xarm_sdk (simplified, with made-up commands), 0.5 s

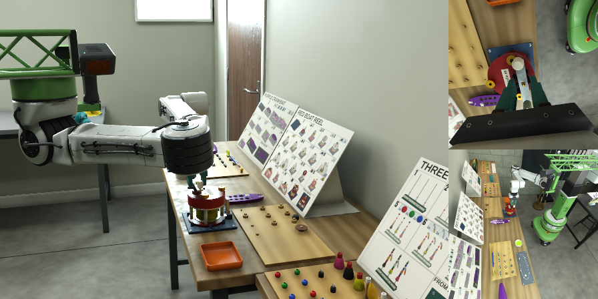R 709 65 134, 0 0 -100, -100 8 0, 30. Base. Camera 372 -1070 564, 34 90 -27, 94 -35 -1
arm.set_servo_cartesian([709.5, 64.6, 133.8, 179.8, 0.2, -94.7])
arm.set_gripper_position(273)
base.move(0.0, 0.0, 0.0)

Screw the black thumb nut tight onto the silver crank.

arm.set_servo_cartesian([749.4, 49.7, 158.8, 179.8, 0.2, -103.0])
